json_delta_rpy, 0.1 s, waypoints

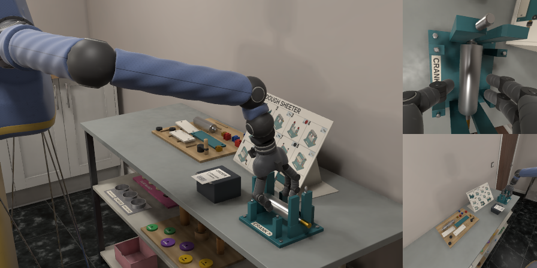R 788 -739 96, 27 7 -96, 93 25 28, 55, tips 0 -40 177, 15 38 178, -15 38 178. Base. Camera 195 -2004 812, 26 90 -34, 96 -28 -3

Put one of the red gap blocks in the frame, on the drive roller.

{"arm": {"position": {"x": -13.8, "y": -3.8, "z": 49.1}, "rotation": {"roll": -0.3, "pitch": 0.2, "yaw": -0.4}, "thumb": {"thumb_x": 0.0, "thumb_y": 0.3, "thumb_z": 0.3}, "index": {"index_x": 0.0, "index_y": 0.1, "index_z": -0.1}, "middle": {"middle_x": 0.0, "middle_y": 0.0, "middle_z": -0.1}}, "base": {"forward": 0.0, "left": 0.1, "turn_left": 0.0}}
